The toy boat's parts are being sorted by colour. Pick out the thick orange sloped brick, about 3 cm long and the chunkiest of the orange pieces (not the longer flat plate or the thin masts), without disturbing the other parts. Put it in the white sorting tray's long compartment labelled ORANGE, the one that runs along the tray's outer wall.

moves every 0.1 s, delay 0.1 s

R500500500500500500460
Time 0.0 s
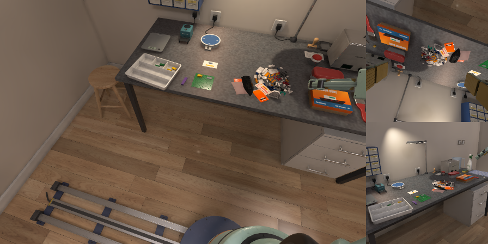C556 R643615367515571569401509513176e599446277

R499502507499498500460
R497504517498493500460
R495508529496488499500
R493511537494485498460
R492513542493483497460
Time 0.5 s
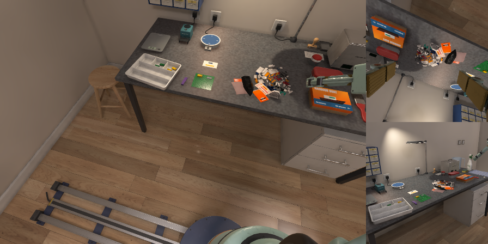C556 R641617375509573568401511501142e601448280

R492515542493482496460
R493515539494482495460
R492515539494483494460
R492517538494483493460
R492517538494483493460
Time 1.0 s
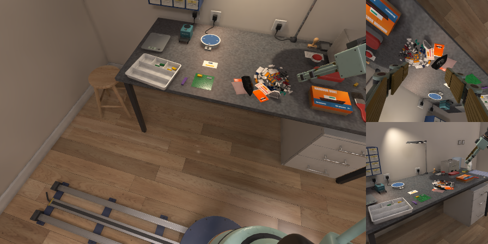C556 R637625396495582557407517469086e605455296

R493517536495483493460
R492518536495483493500
R492518535495483492500
R492519536495483492500
R492520535495483492500
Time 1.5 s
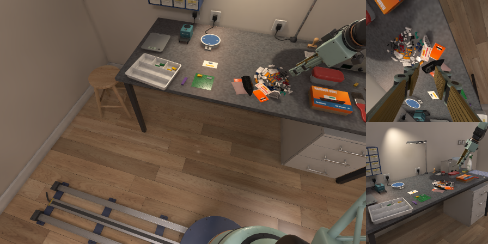C556 R634635415490589545424522439039e606465313

R493520534495483492500
R492520533495484491500
R492520532495484491500
R492521532494485491500
R492522532493485490500
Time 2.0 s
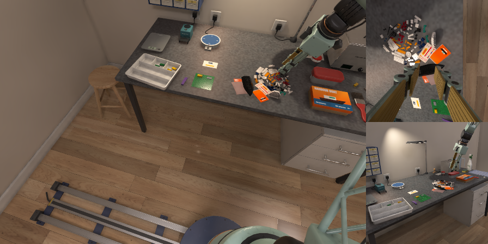C556 R630647433492595530451522415039e603480335

R491522531493486489500
R491522531493486488500
R491523530493487487500
R491523529493488487500
R490523528493489486500
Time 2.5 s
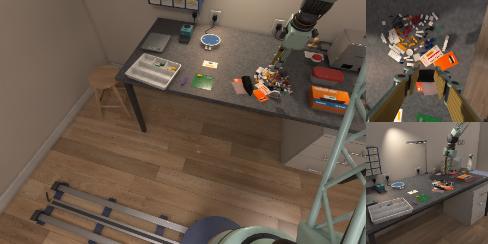C556 R626657448503599516476516404039e597492349

R491523528492489485500
R490523528493490483500
R490524528493491482500
R490524525495492483500
R491522523496493484500
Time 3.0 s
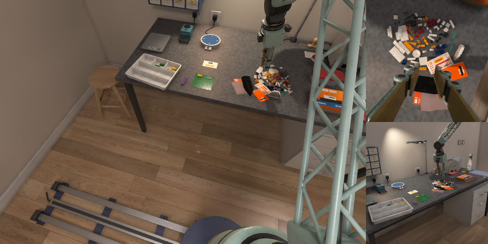C556 R621669462526596504496505400039e584511367

R494518518497495487500
R495513513498496490500
R497508507499497493500
hold
R500501500501500499500
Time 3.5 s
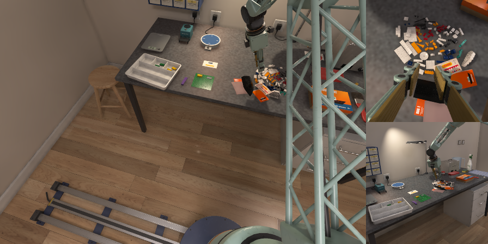C556 R619676469542591501504499400039e573526377

hold
R500500500
hold
R500502499
R501513497
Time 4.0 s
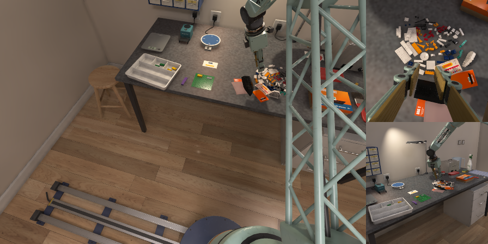C556 R619676469542591502504500400039e573525377

R502524494
R503529493
R504527494
R504523496501499500500
R505521497
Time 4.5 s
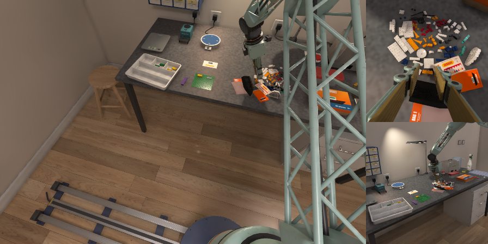C556 R620687467542591501504500400039e574530379

R506515498
R506511500
R504509500
R502506500
R501503500
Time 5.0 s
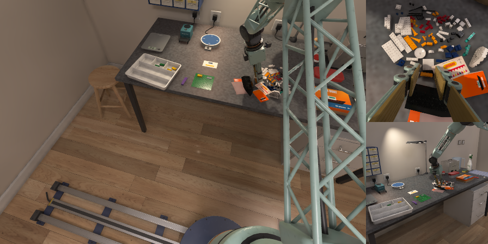C556 R622695466542591502505500400039e576535380

hold
R500500500500500500487
hold
hold
hold
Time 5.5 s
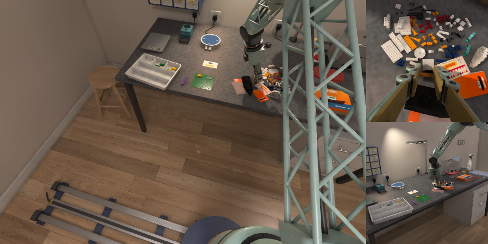C556 R623695466542591502505500400031e576536381

hold
R500500500500500500492
hold
hold
R500492500500500500490
R498483501
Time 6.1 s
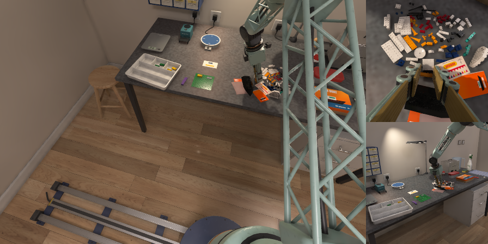C556 R623695466542591502505500400031e576536381

R491472503500498500500
R482468505500496500500
R469468509500494500500
R457472512500493500500
R449480514499492500500
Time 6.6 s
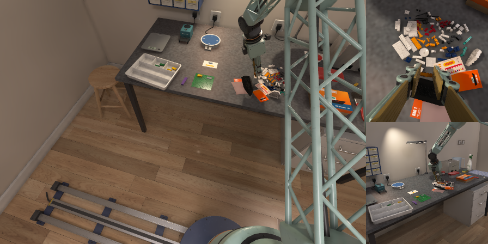C556 R616682468542591506510501401031e571526377

R447484513499491500500
R446488513500491500500
R445491511500491501500
R444494510500490501500
R444495508500490501500
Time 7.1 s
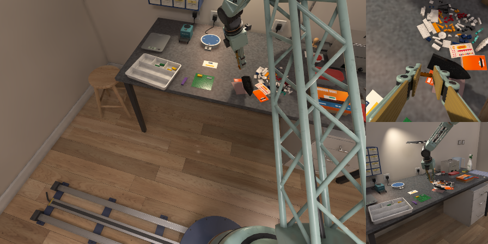C556 R589674475541590511525501403031e555521375

R443495507500490501500
R443496506500490501500
R443497504500489501500
R443497503500489501500
R443497501500489501500
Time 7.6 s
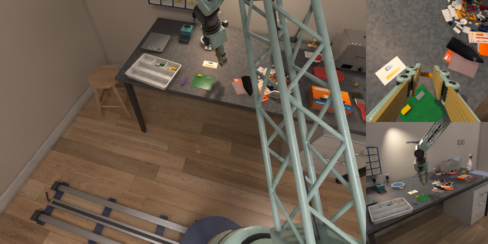C556 R560672478539590518542500409031e538519373

R443498500500489501500
R443499498500489501500
R443499497500489501500
R443500496500490501500
R443500495500490501500
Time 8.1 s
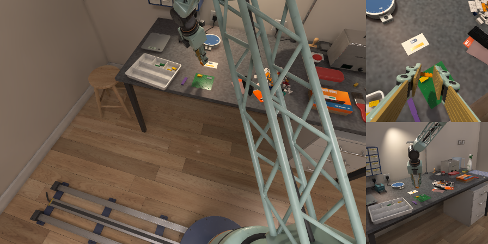C556 R530671478535590525559500419031e523518369

R443500494500489501500
R444500493500489501500
R444500491500489501500
R444501489500490501500
R444502488500490501500
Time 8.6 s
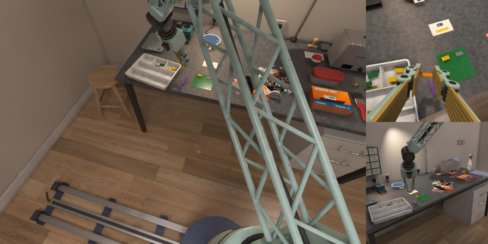C556 R501671475529590531573500431031e507517365

R444503487499490501500
R445503485499490501500
R446503484500491501500
R446504483500491501500
R447507483499491501500
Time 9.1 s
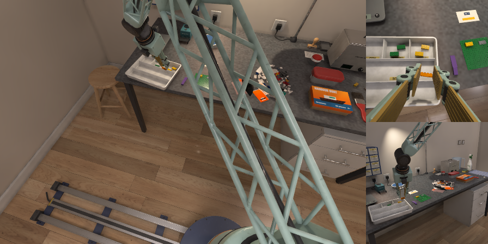C556 R473672468524590536583500445031e493518359

R453508484499492501500
R461507486500494501500
R472506489500495501500
R482506493
R491504496
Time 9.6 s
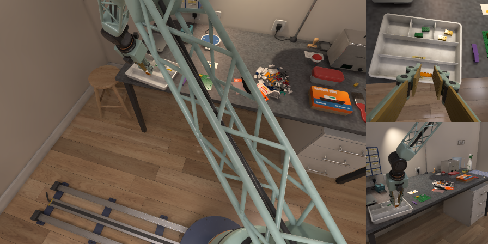C556 R451675461520590538589500455031e481520354

R497502499500499501500
hold
hold
R497508508
R494517516
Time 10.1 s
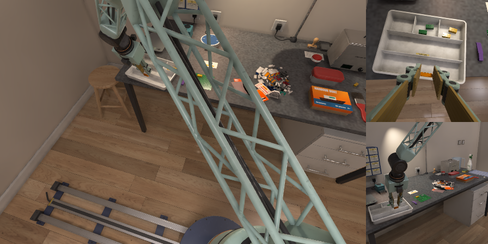C556 R448676460518591538590500457031e480521353

R493525519499500500500
R496525516
R498523511
R501523506
R501518503
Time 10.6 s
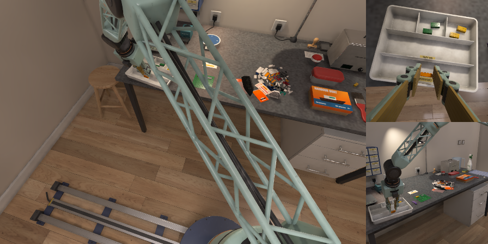C556 R446687467519591536590499456031e478534359

R501514502
R501510501
R500506501
hold
hold
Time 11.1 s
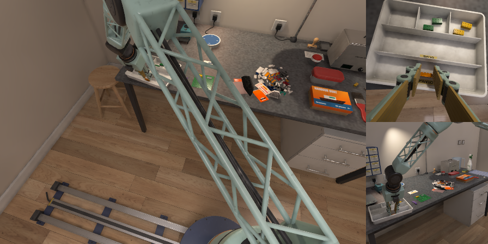C556 R447694468518591538590500457031e477538361

hold
R500500500500500500513
hold
hold
hold
R500499500
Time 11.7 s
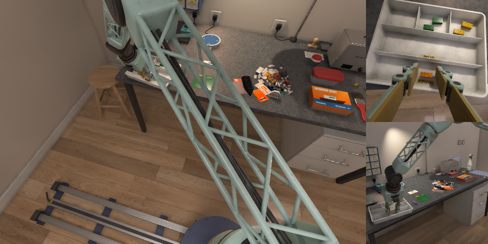C556 R447694468518591538590500457044e477539361

R499492498
R498482495
R497471490
R497464486500500500526
R497461482
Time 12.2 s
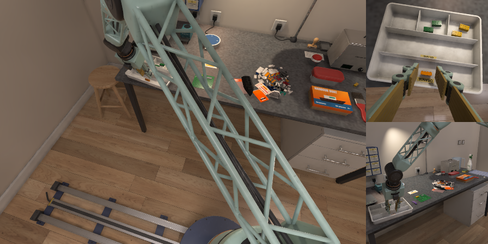C556 R446686466518591538590501457044e478529357

R499460478
R501463476
R503468476
R503476481
R502484486
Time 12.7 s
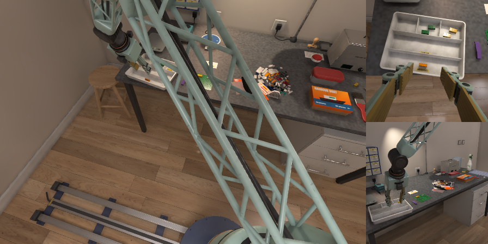C556 R446667455517590539590502457070e480511347

R501492493
R501498497
hold
hold
hold
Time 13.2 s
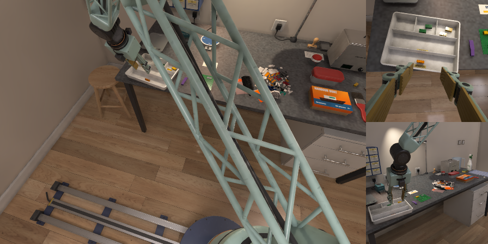C556 R446664452518591538590501457070e480509346

hold
hold
hold
hold
hold
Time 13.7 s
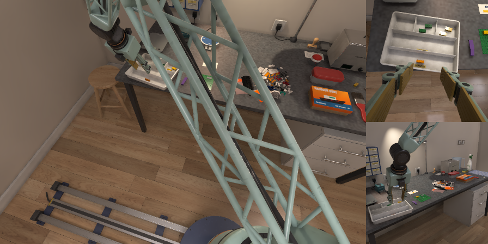C556 R446664452518591538590500457070e480510346

hold
hold
hold
hold
hold
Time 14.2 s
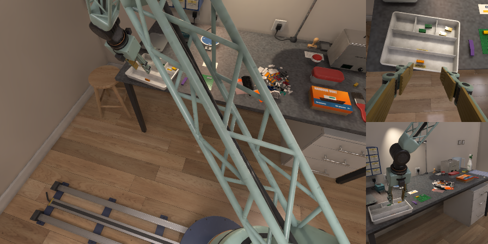C556 R446664452518591538590500457070e480510346

done
